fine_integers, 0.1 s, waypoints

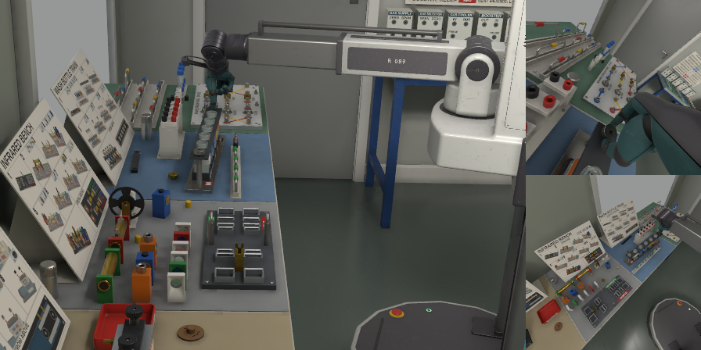R 787 -78 117, 0 2 -100, 17 -99 -2, 4, tips 15 30 122, 16 66 123, 7 32 72, -8 28 66, -17 31 57. Base. Camera 61 2127 849, 23 -90 -38, -96 -26 3
78670,-7838,11723,-31115,-2609,-65,366,1501,2999,12186,1607,6552,12276,694,3177,7195,-828,2816,6608,-1680,3066,5716,0,0,0

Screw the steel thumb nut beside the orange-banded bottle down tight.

78710,-7848,11735,-30727,5950,24,0,1501,3099,12186,1607,6652,12276,694,3177,7295,-828,2816,6708,-1628,3062,5851,-9,-37,-2
